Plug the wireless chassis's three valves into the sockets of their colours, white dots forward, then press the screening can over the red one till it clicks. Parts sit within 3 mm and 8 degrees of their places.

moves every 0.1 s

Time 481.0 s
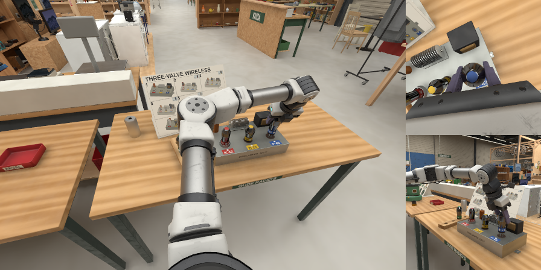C542 R574618396497589545600501506044e494565331 E506542

R500506500
R500506500
R500506500
R500506500
R500506500
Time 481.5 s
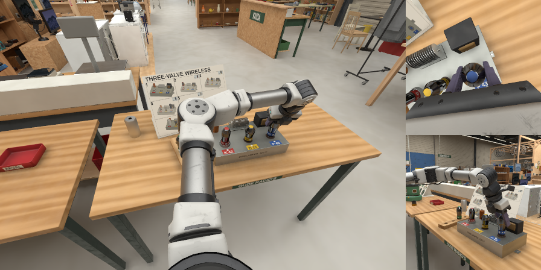C542 R574621396497589545600500505044e494567331 E506542

R500505500
R500505500
R500506500
R500507500
R500510500
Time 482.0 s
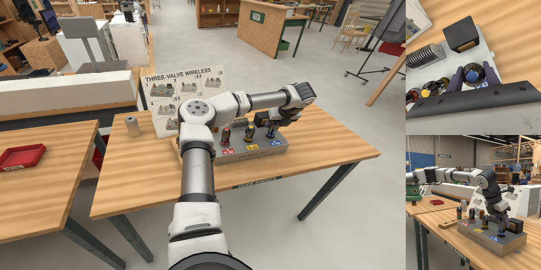C542 R575622396497589545600500505044e494567332 E506542

R500512500
R500515500
R500517501
R500519500
R500521500
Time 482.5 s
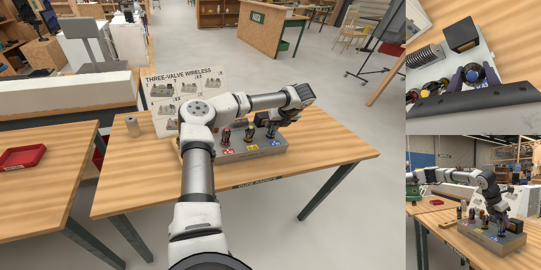C541 R575623397497589546600500505044e495568332 E506542

R501503501499500500500
R500503500
hold
hold
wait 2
R500500500500500500500
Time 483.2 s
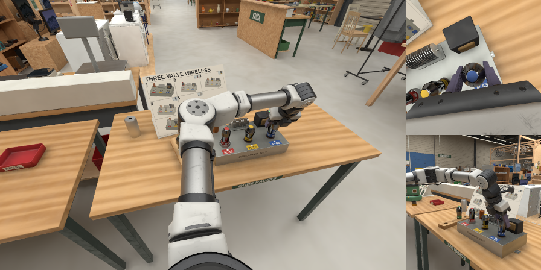C542 R574622396497589546600500506044e494567331 E506542

hold
hold
hold
R500500500500500500525
hold
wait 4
